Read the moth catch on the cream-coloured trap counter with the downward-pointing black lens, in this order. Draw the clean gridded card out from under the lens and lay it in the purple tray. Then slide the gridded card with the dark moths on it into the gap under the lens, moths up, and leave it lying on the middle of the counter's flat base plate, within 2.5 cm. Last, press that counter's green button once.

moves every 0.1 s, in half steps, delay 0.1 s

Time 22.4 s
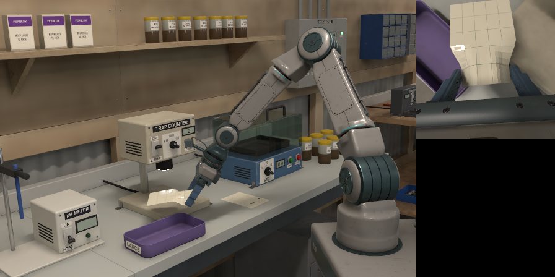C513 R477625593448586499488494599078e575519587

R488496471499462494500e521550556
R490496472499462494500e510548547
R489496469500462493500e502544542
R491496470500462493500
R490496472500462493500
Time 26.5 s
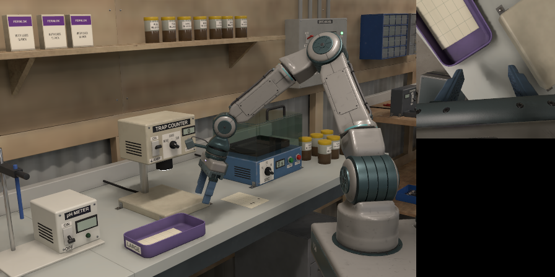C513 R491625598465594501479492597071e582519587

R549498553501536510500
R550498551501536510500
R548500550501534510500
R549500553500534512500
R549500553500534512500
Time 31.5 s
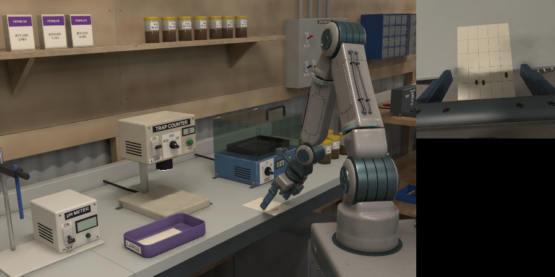C513 R548641624459581542571500571110e588511577

R511510490
R506516494
R501520498
R500518500
R500510500
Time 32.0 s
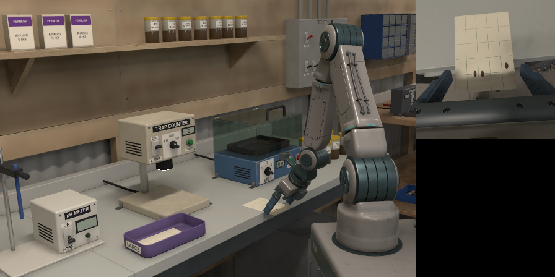C513 R549645623459581542571500570110e587513580

hold
hold
R500500500500500500467
hold
hold
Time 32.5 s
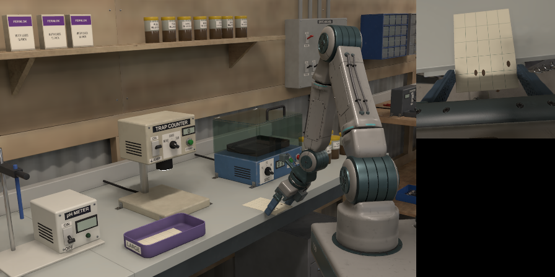C513 R549645623459581542571500570077e586513581

hold
R500496500
R499478502
R494458506
R483436515
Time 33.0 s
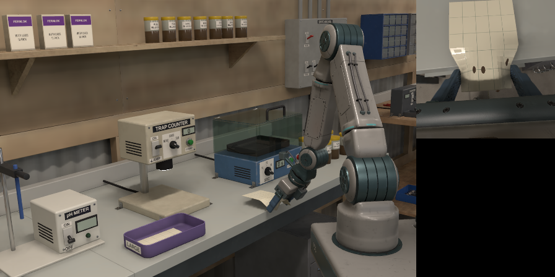C513 R549641623459581542571500570077e588510576

R475426524
R476436525
R485454519
R492476509
R496492502
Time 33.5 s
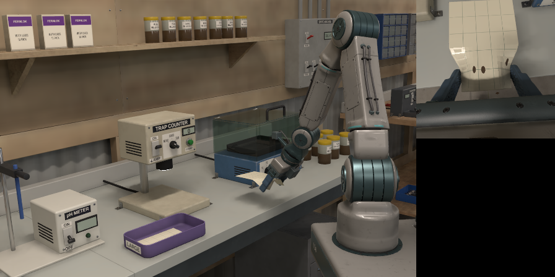C513 R544627628459581542571500570077e593505566

hold
hold
R480500494
R458500487
R432500480500498500500
R414500475
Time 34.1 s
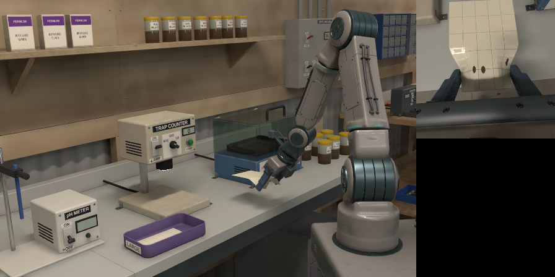C513 R536627625459581542571500570077e586504565

R404500471
R398498470
R398498470501498498500
R398500470
R398500470500498500500
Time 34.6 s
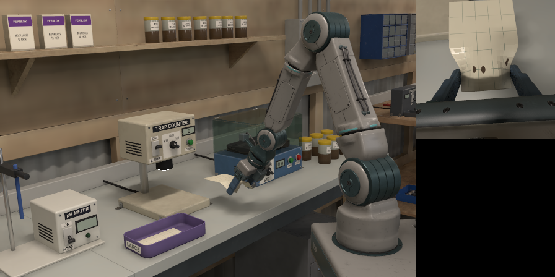C513 R512627618458581542571500571077e565505559

R398500470500498500500
R400500478
R401504488498498499500
R409510508496498495500
R420516524496500495500
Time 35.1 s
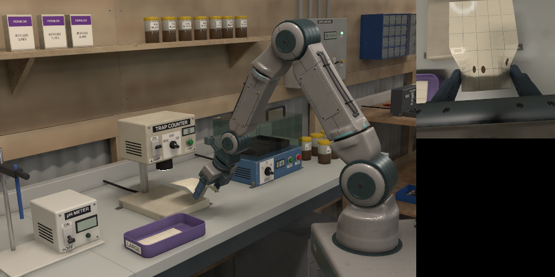C513 R485627613458582540570500572077e547511554

R432520539496500495500
R443522547493500496500
R451520549493500496500
R457520544494500494500
R470520528
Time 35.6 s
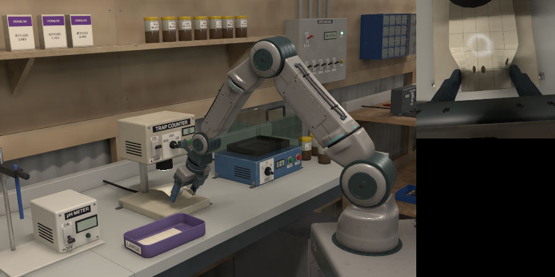C513 R469632624463586536570500572077e536522562

R485518516
R496510507
hold
R498500499
hold
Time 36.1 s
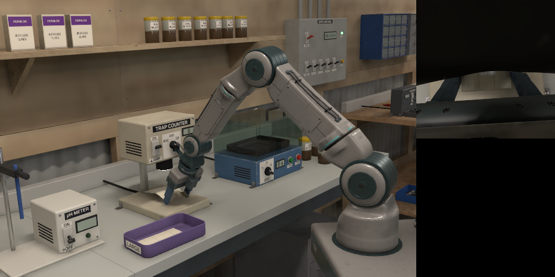C513 R465635627464586535570499572077e534525564

R500500500500500500532
hold
hold
hold
hold
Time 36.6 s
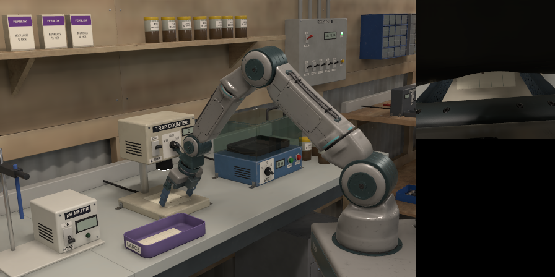C513 R465635627464586535570499572109e534525564

hold
R512486489
R525468476502500504500
R541448460510500511500
R552438453516500515500
R559426457518500516500
R561416473519500519500
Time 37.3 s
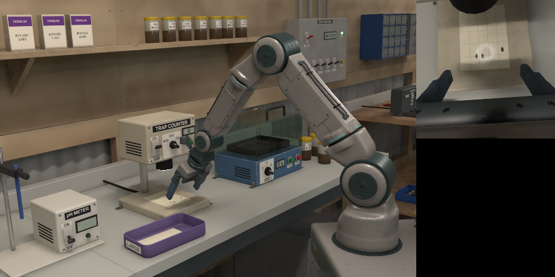C513 R477622618456579543570500572109e545511552

R559410498519500519500
R556406517519500519500
R551408528518500516500
R546414528516500515500
R536432521513500513500
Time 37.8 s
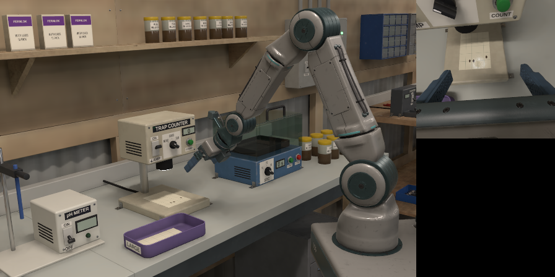C513 R491598621444562555570500572109e568500545

R526454515508500510500
R512476508
hold
hold
hold
